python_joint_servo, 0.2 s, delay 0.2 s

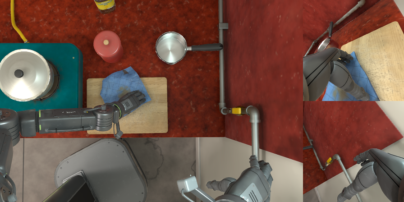R joints 133 8 -113 94 94 -68 84, 514 55 1197, 0 0 -100, 100 0 0, 81, tips 13 -10 103, 18 89 104, 3 90 105, -11 90 102, -24 88 86. L joints -14 37 -24 96 -3 -38 49, 383 285 669, 2 1 -100, -100 -9 -2, 81, tips 12 11 103, 17 -89 104, 3 -89 105, -11 -90 102, -23 -86 87. Torso joints 767. Camera 424 236 1700, 3 3 -100, 88 -47 1
right.servo_j([2.314, 0.136, -1.966, 1.637, 1.648, -1.185, 1.466])
right.gripper.move(0.081)
right.move_thumb(0.013, -0.010, 0.103)
right.move_index(0.018, 0.089, 0.104)
right.move_middle(0.003, 0.090, 0.105)
right.move_ring(-0.011, 0.090, 0.102)
right.move_little(-0.024, 0.088, 0.086)
left.servo_j([-0.238, 0.642, -0.422, 1.680, -0.050, -0.667, 0.857])
left.gripper.move(0.081)
left.move_thumb(0.012, 0.011, 0.103)
left.move_index(0.017, -0.089, 0.104)
left.move_middle(0.003, -0.089, 0.105)
left.move_ring(-0.011, -0.090, 0.102)
left.move_little(-0.023, -0.086, 0.087)
torso.move(0.767)

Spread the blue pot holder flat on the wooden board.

right.servo_j([2.313, 0.135, -1.967, 1.636, 1.648, -1.185, 1.465])
left.servo_j([-0.182, 0.676, -0.536, 1.673, 0.009, -0.599, 0.751])
left.move_thumb(0.013, 0.011, 0.103)
left.move_index(0.017, -0.088, 0.104)
left.move_middle(0.003, -0.090, 0.105)
left.move_little(-0.024, -0.088, 0.086)
